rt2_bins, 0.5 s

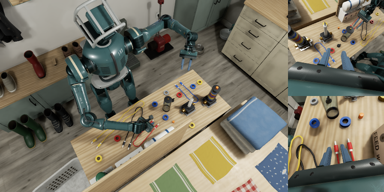R 480 43 36, -16 62 -77, 97 25 0, 29. L 366 415 265, 44 -47 -77, -72 -69 1, 35. Base. Camera 862 -261 1264, -42 27 -87, 57 82 -1

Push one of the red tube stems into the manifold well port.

0 128 128 114 127 127 127 188 128 128 128 128 128 128 174 128 128 128
